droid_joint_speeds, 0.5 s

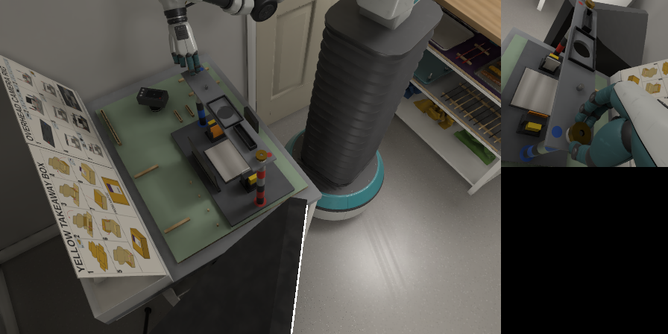R joints 52 23 74 52 -107 -50, 583 -311 1110, 0 0 -100, 52 85 0, 24, tips 16 27 124, 24 66 125, 6 66 125, -10 40 62, -21 39 56. Torso joints 447. Base. Camera 1110 427 1948, -38 -36 -85, -68 74 -1

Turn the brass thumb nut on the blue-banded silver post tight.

[-0.29, -0.04, 0.49, -0.42, 0.26, 0.90, 0.91, 0.000, 0.002, 0.000, 0.000, 0.000, 0.000, 0.000, 0.000, 0.000, 0.000, 0.001, -0.006, -0.001, 0.001, -0.005, 0.000, 0.000, 0.000, 0.000]
